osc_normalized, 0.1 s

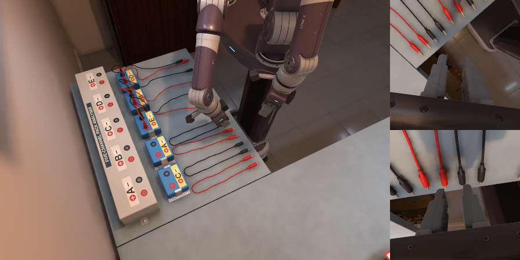R 263 236 63, -47 0 -88, 2 -100 -1, 25. L 177 332 201, 10 -14 -99, -77 -64 1, 25. Base. Camera 613 695 870, -24 -49 -84, -90 44 0

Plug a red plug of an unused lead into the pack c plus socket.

[0.001, 0.004, -0.001, 0.000, 0.000, 0.000, 0.47, 0.001, 0.004, -0.001, 0.000, 0.000, 0.000, 0.47, -0.005, 0.119, -0.002]
